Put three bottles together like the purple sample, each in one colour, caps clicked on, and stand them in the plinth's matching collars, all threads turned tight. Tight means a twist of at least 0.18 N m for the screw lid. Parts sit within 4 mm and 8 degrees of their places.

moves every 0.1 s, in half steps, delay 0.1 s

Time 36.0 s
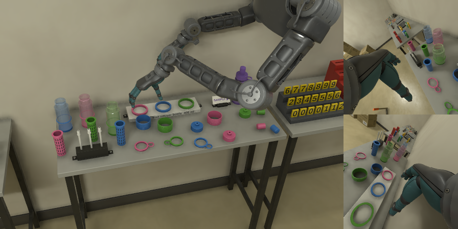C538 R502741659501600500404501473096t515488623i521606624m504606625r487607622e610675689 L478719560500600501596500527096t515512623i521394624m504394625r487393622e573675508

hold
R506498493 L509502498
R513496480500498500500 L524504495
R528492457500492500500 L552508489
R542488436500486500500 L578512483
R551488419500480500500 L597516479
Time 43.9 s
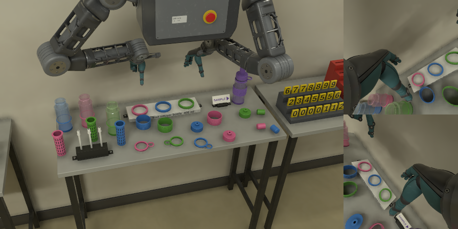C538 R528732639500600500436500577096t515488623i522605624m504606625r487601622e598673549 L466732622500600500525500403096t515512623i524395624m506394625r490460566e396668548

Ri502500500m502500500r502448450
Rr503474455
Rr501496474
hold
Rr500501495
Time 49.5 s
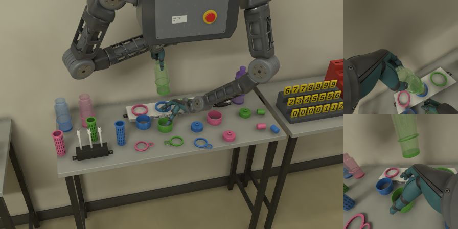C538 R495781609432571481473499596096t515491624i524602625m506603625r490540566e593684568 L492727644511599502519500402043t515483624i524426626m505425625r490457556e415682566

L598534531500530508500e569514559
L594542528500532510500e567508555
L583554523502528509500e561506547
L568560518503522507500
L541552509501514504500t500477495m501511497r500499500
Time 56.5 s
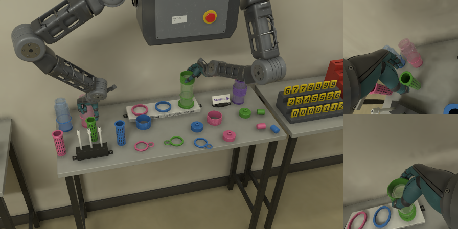C538 R521751652430571511515500599068t515506624i523588625m506589625r490542556e593678553 L411762585501600500579499438066t515494625i524413626m506413625r490460566e383645533

R500512500
R500510500
R500510500
R500510500
hold
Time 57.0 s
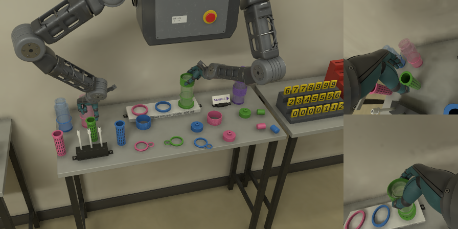C538 R521754652430571511515500599068t515506624i523588625m506589625r490542556e593678554 L411762585501600500579499438066t515494625i524413626m506413625r490460566e383645533

hold
hold
R502514500
R502528500
R500546500
R500558500
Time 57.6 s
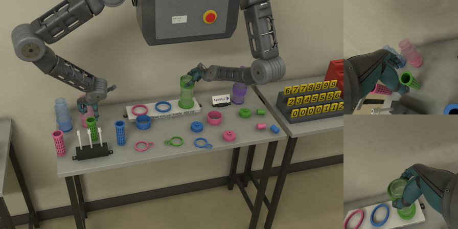C538 R521758652430571511515500599068t515506624i523588625m506589625r490542556e593679556 L411762585501600500579499438066t515494625i524413626m506413625r490460566e383645533

R500556500
R500544500
R500532500
R500522500t499514499i500493500m501492499r500501500
Rt500505500i500498500m500497500
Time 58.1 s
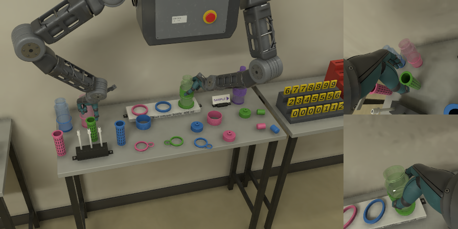C538 R521770652430571510514500599068t515506624i523588625m506589625r490542556e593683564 L411762585501600500579499438066t515494625i524413626m506413625r490460566e383645533

R500502498500502500500t500499500i500501500m500501500r500499500
Rt501497500i500504500m499503500r500499500
R502498500500500500500t501496500i500505500m500505500
R506484501t501490500i500509500m500510500r500499504
R513470499t500492500i500506500m500506500r500499505
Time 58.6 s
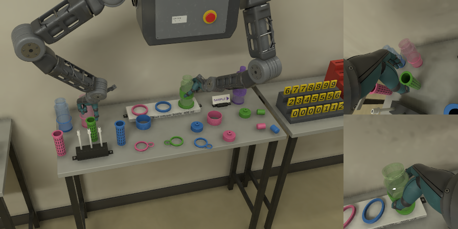C538 R521772652430571511515499599075t515502624i524592625m506592625r490542556e593683565 L411762585501600500579499438066t515494625i524413626m506413625r490460566e383645533

R520454494t500496500r500500507
R526440496500498500500t500501500i500499500m500499500r500499506
R528426494500494498500
R529418490501488496500
R524424485500478490500r500500501
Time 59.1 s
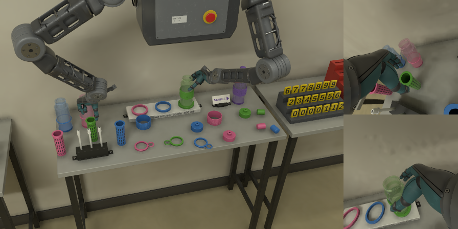C538 R527758651431572510513499599087t515496624i524597625m506598625r490540565e600678557 L411762585501600500579499438066t515494625i524413626m506413625r490460566e383645533

R515436481499470487500
R505452479499466485500
R501468478501466486500
R497478479501466486500
R494482480503464486500
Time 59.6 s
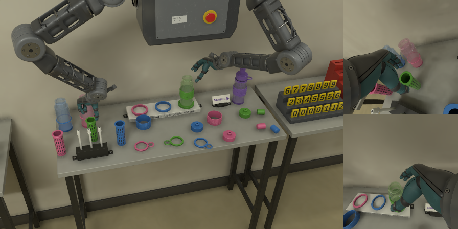C538 R531743645440579493487499599086t515496624i524597625m506598625r490540566e619669562 L411762585501600500579499438066t515494625i524413626m506413625r490460566e383645533

R492486480505464487500
R493492478506466485500
R490494479506466485500
R488494479505466487500
R488496479507466489500
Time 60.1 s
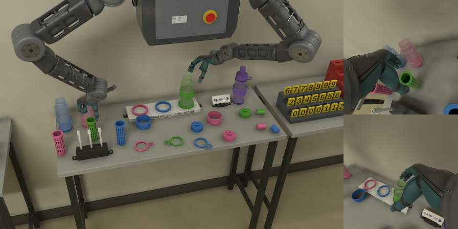C538 R530740639456588479455499589086t515496624i524597625m506598625r490540566e630664577 L411762585501600500579499438066t515494625i524413626m506413625r490460566e383645533

R489500477509464490500
R489500477509464490500
R489500477509466490500
R487500475509466490500
R487502475508464492500
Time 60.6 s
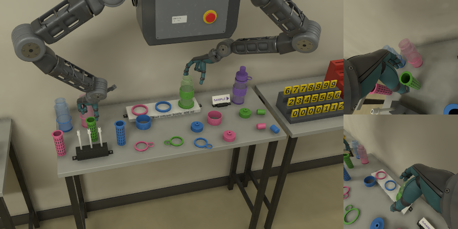C538 R528740631476594475426499568086t515496624i524597625m506598625r490540566e634661593 L411762585501600500579499438066t515494625i524413626m506413625r490460566e383645533

R489506475510464494500
R490508473510464494500
R490508471507464496500
R488510473507464497500
R488514473507464497500
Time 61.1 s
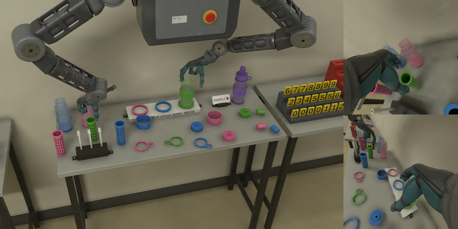C538 R526741625488597477409499542086t515496624i524597625m506598625r490540566e634661601 L411762585501600500579499438066t515494625i524413626m506413625r490460566e383645533

R488516471507464497500
R488520471506462499500
R489522469504462501500
R487526468502464500500
R487528468502464499500
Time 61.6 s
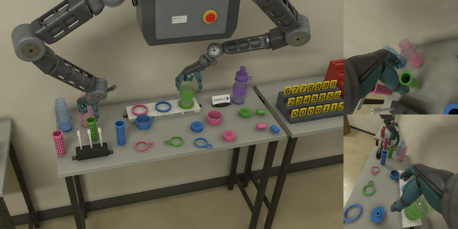C538 R523746617497598480400499507086t515496624i524597625m506598625r490540566e630664609 L411762585501600500579499438066t515494625i524413626m506413625r490460566e383645533

R487530468502462499500
R487532466502462500500
R487532466504462501500
R485532466504464501500
R485534468505464503500
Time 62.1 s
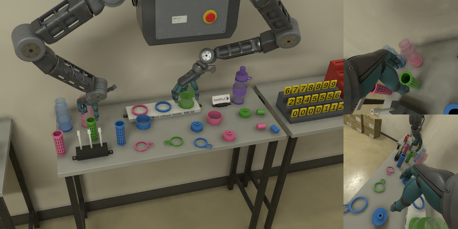C538 R520755608504599483404499472086t515496624i524597625m506598625r490540566e621670614 L411762585501600500579499438066t515494625i524413626m506413625r490460566e383645533

R485536466505464503500
R485536466505464503500
R485536466505462503500
R486538464505462503500
R485538466505464503500
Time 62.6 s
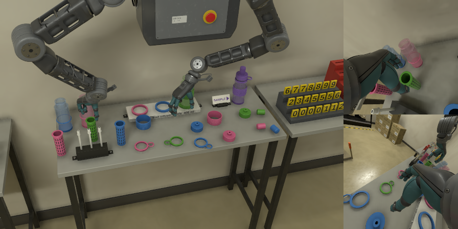C538 R516765599506599490420499440086t515496624i524597625m506598625r490540566e611676617 L411762585501600500579499438066t515494625i524413626m506413625r490460566e383645533

R485540466505464505500
R485542466505464505500
R485544466504464507500
R485546466504464507500
R489552469504466507500
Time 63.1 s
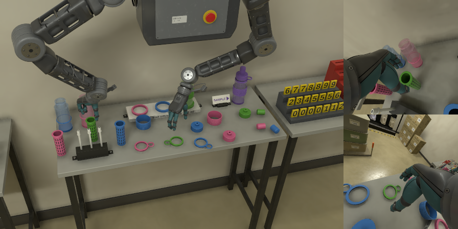C538 R512777589502600497448499414086t515496624i524597625m506598625r490540566e595683617 L411762585501600500579499438066t515494625i524413626m506413625r490460566e383645533

R488552473505470505500
R492542482503482503500
R496530491500492502500
R501516496
R500504500500498500500
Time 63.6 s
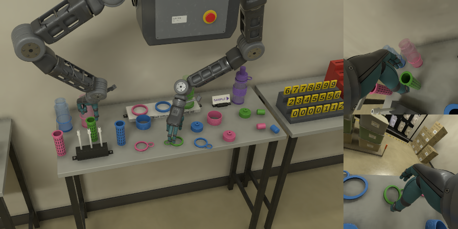C538 R510788584499600500465499406086t515496624i524597625m506598625r490540566e586686615 L411762585501600500579499438066t515494625i524413626m506413625r490460566e383645533

hold
hold
R502508500t500504500i500497500m500496500
R502516500t500506501i500498500m500498500
R502526500t500505500i500496500m500496500
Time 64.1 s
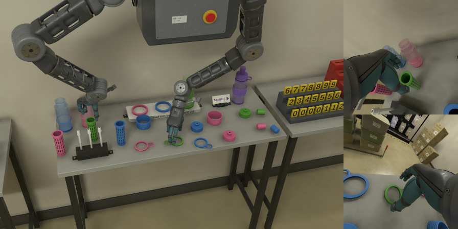C538 R510790584499600500466499406082t515498624i524595626m506596625r490540566e585687615 L411762585501600500579499438066t515494625i524413626m506413625r490460566e383645533

R502534500t500504500i500499500m500498500
R502530500t500507500i500497500m500496500r500501498
R500522500t500501500i500499500m500499500r500500501
Rt500505500i500496500m500496500r500500499
R500504500500502498500i500495500m500495500r500500501
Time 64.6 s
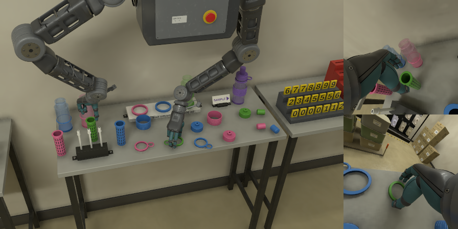C538 R510796584499600499466499406072t516505625i524592625m506592625r490541565e581688613 L411762585501600500579499438066t515494625i524413626m506413625r490460566e383645533

Rm500495500
R502504500500498500500t499505500i500495500m500495500
Ri500495500m500495500
Ri500495500m500495500
Rt499505500i500495500m500495500
